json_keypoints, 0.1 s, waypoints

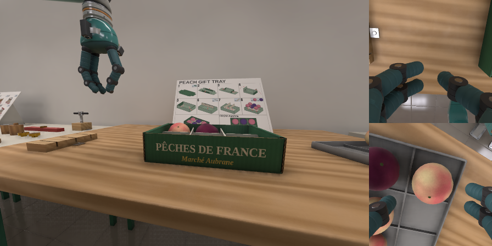R 389 -376 109, -1 1 -100, -52 85 1, 79, tips 0 -49 146, 12 47 147, -12 47 147. L 453 293 171, 1 0 -100, 1 -100 0, 15, tips 0 17 146, 12 -16 147, -12 -15 147. Base. Camera 179 20 116, 97 21 -12, 21 -98 0
{"right": {"points": [390.1, -377.0, 229.3, 415.2, -418.6, 108.8, 363.5, -334.0, 109.7], "thumb": [0.0, -48.8, 145.7], "index": [11.5, 47.5, 146.7], "middle": [-11.5, 47.5, 146.7]}, "left": {"points": [452.4, 293.5, 291.0, 453.3, 275.5, 171.0, 453.0, 310.9, 170.9], "thumb": [0.0, 16.8, 145.5], "index": [11.5, -16.0, 146.8], "middle": [-11.5, -15.4, 146.7]}, "base": [0.0, 0.0, 0.000]}

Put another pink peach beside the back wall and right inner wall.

{"right": {"points": [390.7, -375.6, 210.3, 415.1, -416.8, 89.7, 363.7, -332.8, 90.9], "thumb": [0.0, -46.4, 145.7], "index": [11.5, 45.6, 146.7], "middle": [-11.5, 45.7, 146.7]}, "left": {"points": [453.5, 293.6, 291.0, 453.3, 275.2, 171.1, 452.9, 310.8, 170.9], "thumb": [0.0, 17.1, 145.6], "index": [11.5, -16.2, 146.9], "middle": [-11.5, -15.7, 146.8]}, "base": [-0.2, -0.4, 0.000]}
